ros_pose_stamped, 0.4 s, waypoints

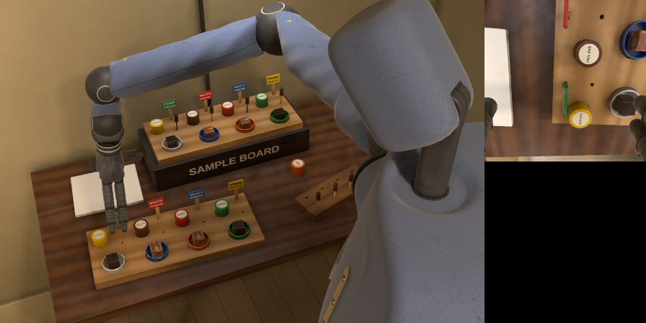R 802 -459 125, 8 11 -99, -55 83 4, 152, tips 0 -92 177, 15 90 178, -15 90 178. Base. Camera 110 559 1298, 23 -71 -66, -96 -27 -4
pose: {position: {x: 0.8019, y: -0.4594, z: 0.1248}, orientation: {x: -0.286, y: 0.956, z: 0.040, w: 0.056}}
gripper: {position: 0.1523}
thumb: {thumb_x: 0.0000, thumb_y: -0.0919, thumb_z: 0.1767}
index: {index_x: 0.0152, index_y: 0.0898, index_z: 0.1781}
middle: {middle_x: -0.0152, middle_y: 0.0899, middle_z: 0.1781}
base: {forward: 0.0000, left: 0.0000, turn_left: 0.000}

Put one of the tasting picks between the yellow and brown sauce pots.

pose: {position: {x: 0.7822, y: -0.4670, z: 0.1393}, orientation: {x: -0.269, y: 0.960, z: 0.044, w: 0.055}}
gripper: {position: 0.1274}
thumb: {thumb_x: 0.0000, thumb_y: -0.0753, thumb_z: 0.1763}
index: {index_x: 0.0152, index_y: 0.0710, index_z: 0.1776}
middle: {middle_x: -0.0152, middle_y: 0.0711, middle_z: 0.1776}
